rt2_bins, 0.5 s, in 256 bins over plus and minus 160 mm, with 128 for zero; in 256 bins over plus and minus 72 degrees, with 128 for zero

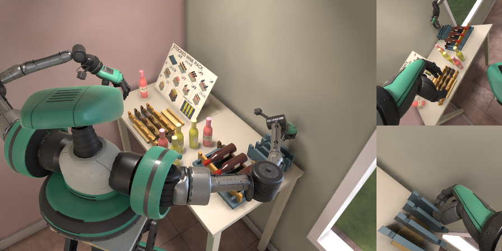R 584 -528 127, 3 -3 -100, 87 -48 4, 20, tips 15 29 124, 24 64 125, 6 64 125, -10 41 66, -22 39 60. L 394 152 332, 1 1 -100, -41 91 0, 41, tips 15 -19 124, 24 -75 125, 6 -75 125, -10 -40 66, -22 -39 59. Base. Camera -398 -434 1093, 67 23 -70, 33 -94 1

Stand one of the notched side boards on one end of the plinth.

0 132 128 125 126 124 120 202 128 128 128 128 128 128 128 128 128 128 128 128 128 128 128 128 128 128 128 128 128 146 128 128 128 128 128 128 128 128 128 128 128 128 128 128 128 128 128 128
